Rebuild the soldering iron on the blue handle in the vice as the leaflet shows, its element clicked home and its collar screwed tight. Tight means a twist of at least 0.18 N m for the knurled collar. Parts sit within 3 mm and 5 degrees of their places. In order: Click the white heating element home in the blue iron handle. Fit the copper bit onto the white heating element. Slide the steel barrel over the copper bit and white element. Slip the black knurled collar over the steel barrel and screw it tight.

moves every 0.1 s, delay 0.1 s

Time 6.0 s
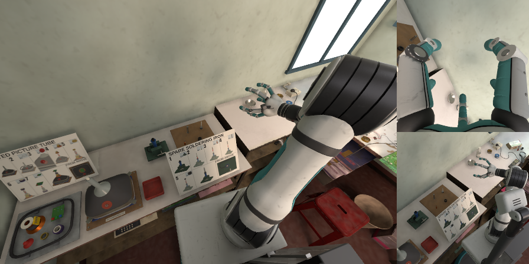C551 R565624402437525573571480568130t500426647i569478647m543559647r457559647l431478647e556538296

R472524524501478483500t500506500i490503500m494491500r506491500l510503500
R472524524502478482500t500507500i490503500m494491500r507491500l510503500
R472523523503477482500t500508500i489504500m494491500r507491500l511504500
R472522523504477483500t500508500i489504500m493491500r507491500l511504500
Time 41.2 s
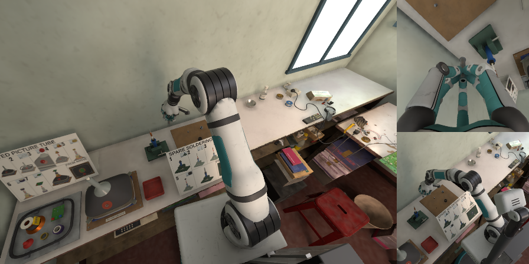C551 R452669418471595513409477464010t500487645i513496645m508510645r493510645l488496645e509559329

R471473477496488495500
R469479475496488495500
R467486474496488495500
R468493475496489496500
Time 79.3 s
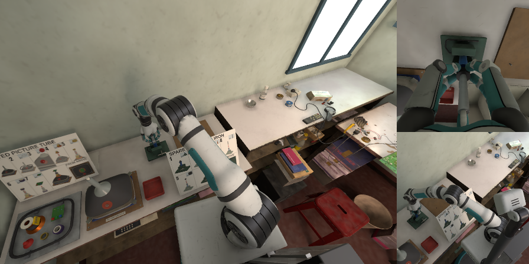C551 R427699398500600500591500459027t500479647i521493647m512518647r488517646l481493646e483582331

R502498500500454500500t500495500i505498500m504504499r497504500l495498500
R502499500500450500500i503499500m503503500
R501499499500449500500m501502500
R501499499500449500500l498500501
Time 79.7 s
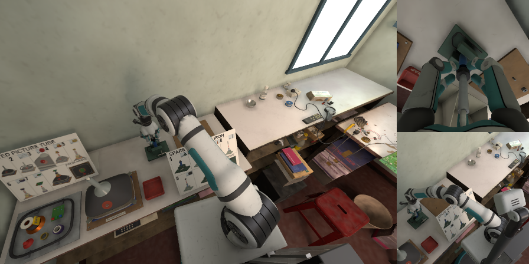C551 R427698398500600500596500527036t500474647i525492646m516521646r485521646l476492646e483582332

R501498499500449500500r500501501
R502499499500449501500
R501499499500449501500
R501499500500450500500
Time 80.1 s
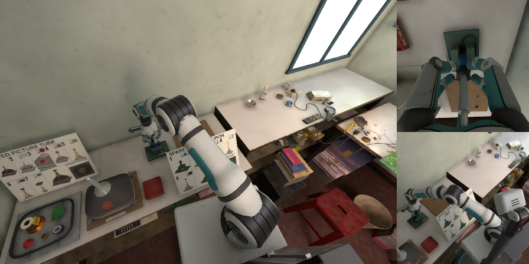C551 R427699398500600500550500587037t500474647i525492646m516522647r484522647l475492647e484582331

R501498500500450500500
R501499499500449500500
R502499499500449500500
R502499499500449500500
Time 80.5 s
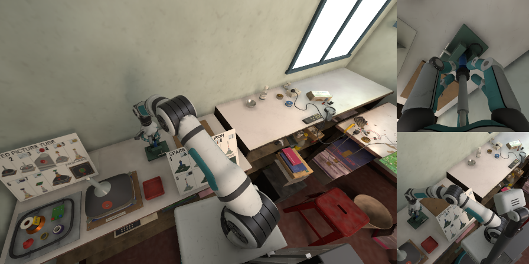C551 R427698398500600500475500597037t500474647i525492646m516522647r485522647l474492647e483582331

R501498499500449500500
R501498499500449500500
R501499500500449500500
R501499500500449500500
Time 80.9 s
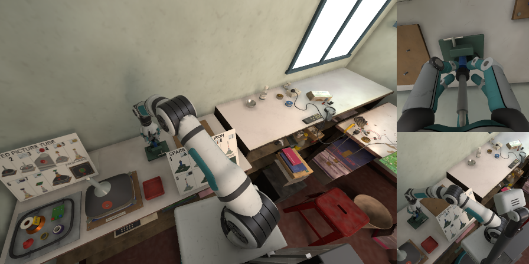C551 R427698398500600500414500552037t500474647i525492646m516522647r485522647l474492647e483582331

R501499499500450500500
R501499499500450501500
R501499499500452501500
R502498499500460500500
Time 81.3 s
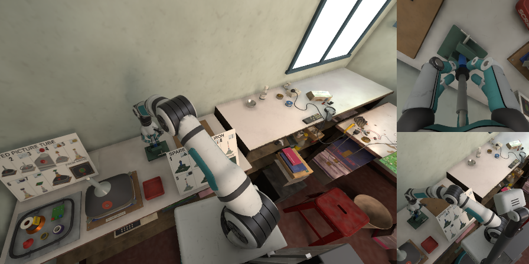C551 R427698398500600500402500478037t500474647i525492646m516522647r485522647l474492647e483582332

R502498499501471500500
R501499499501485500500
hold
hold
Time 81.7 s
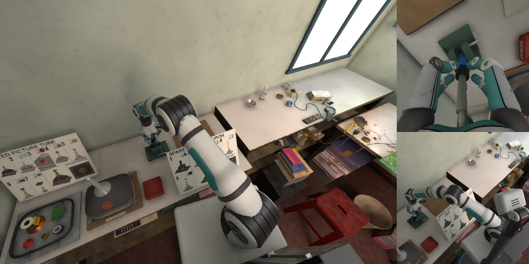C551 R427698398500600500416500445037t500474647i525492646m516522647r485522647l474492647e483582331

R501498500500502500500t500501500r501499500l501500500
R501498500500503500500t500504500i497501500m498497500r503496500l505501500
R502499499500504500500t500505500i493502500m496494500r503495500l506502500
R502499499500507500500t500505500i491503500m494492500r503495500l506502500
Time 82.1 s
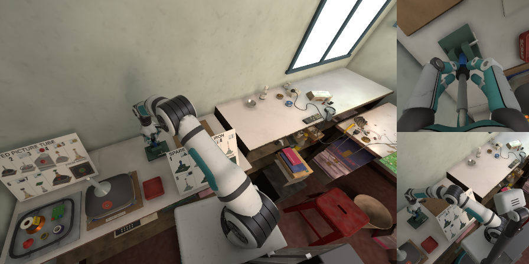C551 R427698398500600500415500448033t500476647i524492647m515520647r486520647l477492647e483582331

R501499499500515500500t500505500i495502500m497496500r503495500l506502500
R501499499500524501500t500505500i496502500m497496500r503496500l502500500
R501499499500536501500t500504497i494502496m496496496r504494496l507502496
R501500499500546500500t500508495i488504493m493491493r507490492l513504492
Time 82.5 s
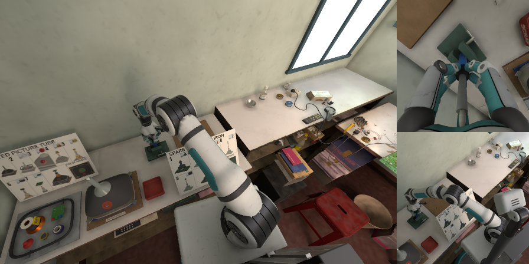C551 R427698398500600500403500474024t500480648i519494648m512516648r488517648l480494648e483582331

R501500499500550500500t500511494i485505491m491487491r509486490l517505490
R501498499500551500500m491488492l515505491
R501498499500551500500t500510495m491489493r508487492
R501498499500551500500l515504492
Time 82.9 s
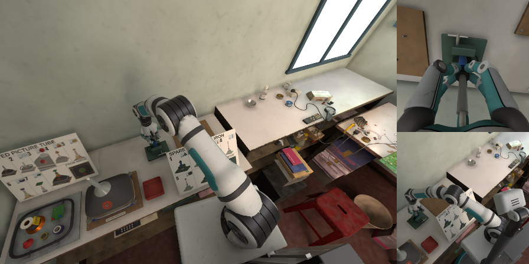C551 R427699398500600500412500548022t500481646i518494646m511515646r489516646l481494646e483582331

R501498499500551501500
R501498499500551501500
R502498499500551500500
R501498499500551500500
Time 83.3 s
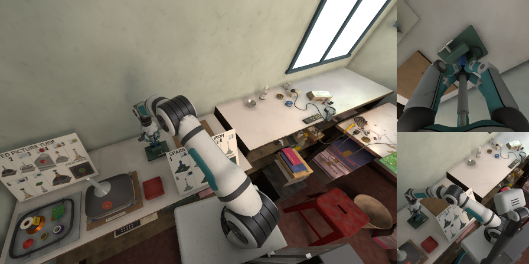C551 R427699398500600500471500596022t500481646i518494646m511515646r489516646l481494646e483582331

R501498499500551500500
R501498499500551500500
R501498499500551500500
R501498498500551500500
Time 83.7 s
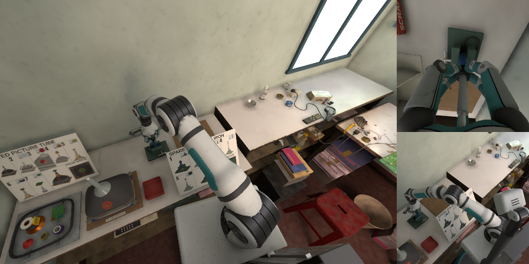C551 R427699398500600500546500589022t500481646i518494646m511515646r490516646l481494646e483583331

R501498498500549501500r506486492
R501498499501542500500
R501498499500533500500i487507492m488490492r504484492l515500493
R501498499500526500500i488510492m486492492l516497493
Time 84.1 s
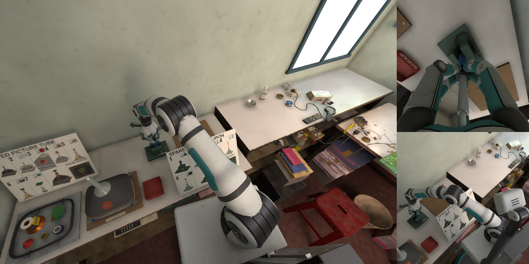C551 R427699398500600500591500541022t500481646i516491646m514513646r491517646l481498646e483582331

R501498499500521500500
R501498498500517500500i489511492m484493492r503484492l516495492
R501498498500512501500i489512492m484494492l517494492
R501498499500506501500i489513492m483495492r502483492l517493492
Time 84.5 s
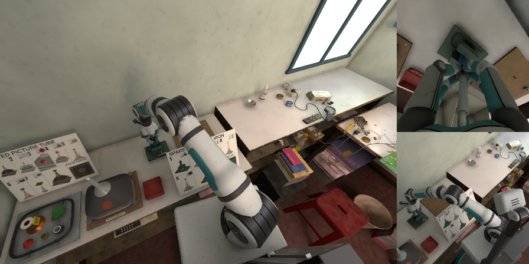C551 R427699398500600500599500513022t500481646i516491646m515512646r491517646l481498646e483582331

R501498499500503500500
Ri490514492m482495492l517492492
hold
R501498498500504500500
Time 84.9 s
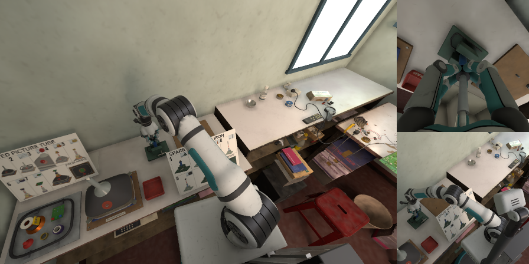C551 R427699398500600500600500510022t500481646i517492646m514513646r490516646l481497646e483582331

R501498498500513500500
R501498498500521500500
R501498499500524500500t501509495i490514492m481495492r502483492
R502499498500521500500l514502493
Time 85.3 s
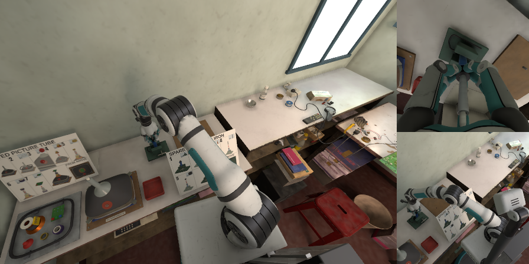C551 R427699398500600500599500489023t500482646i517493646m514513646r490518647l485488645e483582331

Rt501508495i491510493m482494491r502481491l509509494
R501499497500504500500t501509495i490504494m486492491r501481491l509512494
hold
Rt501509495i490503495m487492492r501480491l510513493
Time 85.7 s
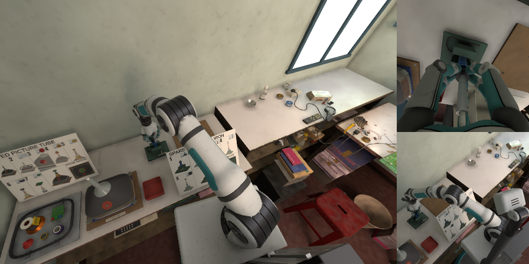C551 R427699398500600500597500475022t500482645i517498645m510515646r490518647l485488645e483582331

R501499497500500501500t501505497i494502497m492495495r501488495l507506496
R501499497500499501500t500501499i499501499m498499499r500498499l501501499
R501498497500498500500t500499500i501500500m500501500r499500500l500499500
R501498497499497500500r499500500l499500500
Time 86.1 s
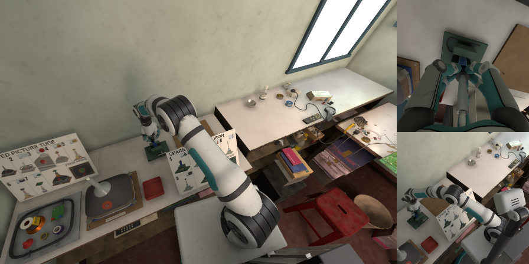C551 R426699398500600501597500476024t500481646i518497645m512516646r491519647l484487646e483582331

R502497498t500499500i500500499m499501500r498500500l499500500
R502495498500499500500i500500499l498500500
R501489498t500496500i502499499m501503499r497503500l496499500
R501478499t500491500i507496500m505507499r495505500l491500501
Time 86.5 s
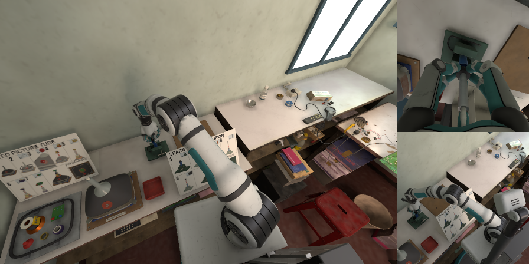C551 R427697398500600500598500478028t500479646i521497646m513518647r489520647l483487646e484582331

R501468500t500488500i511493500m508511499r492507500l487501501
R502464500t500488501i512493501m508510500r492508500l486501501
R502462500t500489501i512495501m507509501r492509500l487500500
R501461499t500489500i511496501m506508501r492509500l488498500
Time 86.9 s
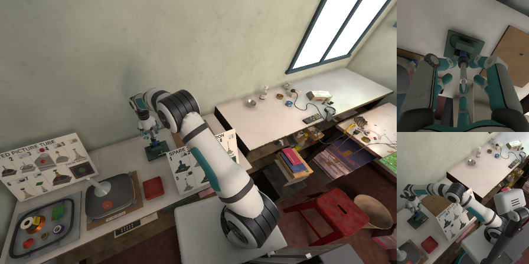C551 R427684398500600500598500479053t500465646i532490646m520528646r481527647l469488647e486575329

R502461498t500489500i511496501m507509501r492509500l488497500
R505461495t500491500i509497500m506508500r494508500l490498500
R510464490l493499500
R518472480i503499500r498503500
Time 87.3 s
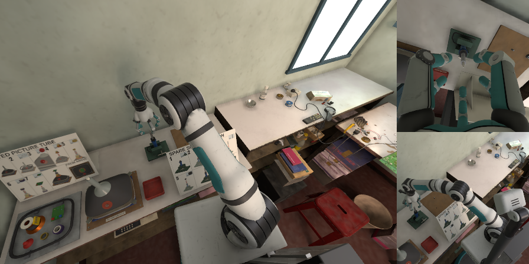C551 R428667397500600500598500479078t500452647i544486647m527538647r473538647l456485647e489568325

R524479474
R523484475
R518488481
R510493489
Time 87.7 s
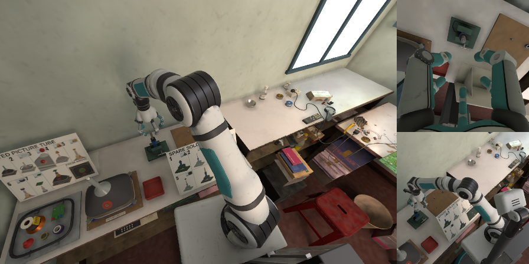C551 R436659387500600500598501479082t500451647i546485647m529539647r472539647l454485646e496555317

R505497495
hold
hold
hold
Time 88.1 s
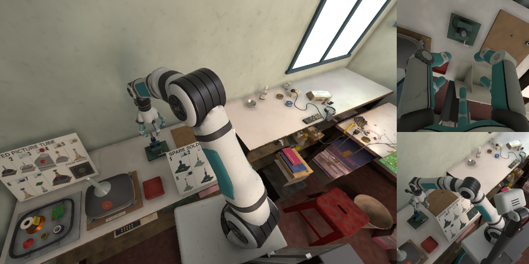C551 R438658385500600500598500479082t500451647i546485647m529539647r471540647l454485646e498552314

hold
hold
hold
hold
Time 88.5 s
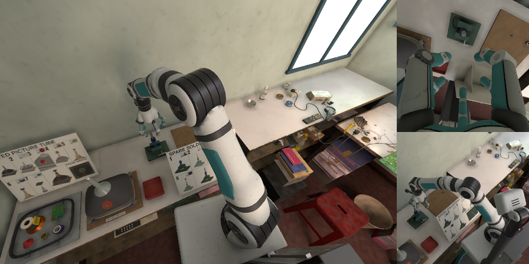C551 R438658385500600500598500479082t500451647i546485647m529539647r471540647l454485646e498552314

hold
hold
hold
hold
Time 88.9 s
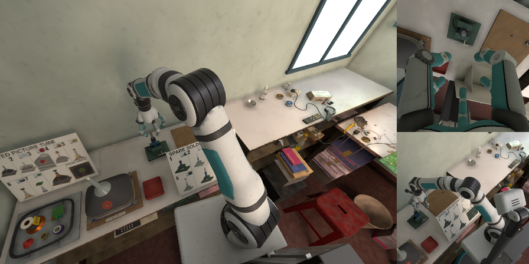C551 R438658385500600500598500479082t500451647i546485647m529539647r471540647l454485646e498552314

done
